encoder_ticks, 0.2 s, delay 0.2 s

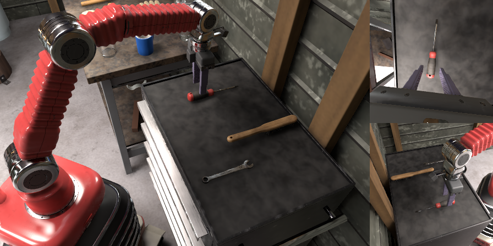R joints 33 26 79 0 75 15, 530 -335 64, 0 0 -100, -74 -67 0, 54. Camera -273 -611 806, 61 26 -75, 38 -92 0
2427,2344,2942,2048,2904,2216,54

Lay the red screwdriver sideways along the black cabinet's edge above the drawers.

2425,2347,2944,2046,2900,2215,54
